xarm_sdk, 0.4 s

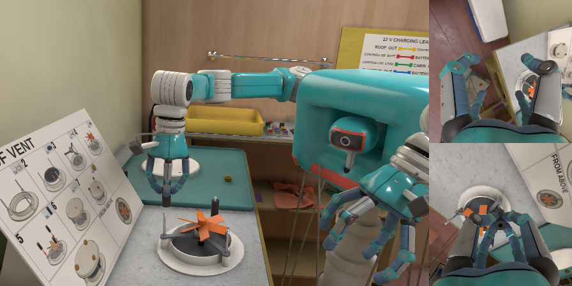R 578 -65 149, 4 2 -100, -36 -93 -3, 12, tips 0 -13 123, 13 0 123, 0 12 124, -13 0 123. L 436 293 191, 42 -19 -89, 91 5 42, 90, tips 0 52 124, 51 0 123, 0 -51 123, -51 0 123. Base. Camera 811 549 454, -47 -84 -29, -88 47 6
right.set_servo_cartesian([578.4, -65.1, 148.7, -178.3, -1.8, -21.4])
right.set_gripper_position(84)
right.move_thumb(0.0, -13.4, 123.2)
right.move_index(13.3, 0.0, 123.2)
right.move_middle(0.0, 12.4, 123.6)
right.move_ring(-12.6, 0.0, 122.7)
left.set_servo_cartesian([436.4, 292.6, 190.7, 154.8, 11.0, 88.1])
left.set_gripper_position(605)
left.move_thumb(0.0, 52.0, 123.5)
left.move_index(51.1, 0.0, 123.2)
left.move_middle(0.0, -51.1, 123.2)
left.move_ring(-51.1, 0.0, 123.2)
base.move(0.0, 0.0, 0.0)

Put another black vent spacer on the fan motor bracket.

right.set_servo_cartesian([582.9, -60.5, 148.0, -178.4, -2.4, -21.4])
right.set_gripper_position(0)
right.move_thumb(0.0, -1.6, 116.9)
right.move_index(-2.9, 0.0, 114.0)
right.move_middle(0.0, -5.7, 113.5)
right.move_ring(2.6, 0.0, 114.5)
left.set_servo_cartesian([436.3, 292.7, 190.6, 154.8, 11.0, 88.1])
left.set_gripper_position(607)
left.move_thumb(0.0, 52.1, 123.5)
left.move_index(51.5, 0.0, 123.2)
left.move_middle(0.0, -51.5, 123.2)
left.move_ring(-51.5, 0.0, 123.2)
base.move(-1.6, 0.0, 0.0)
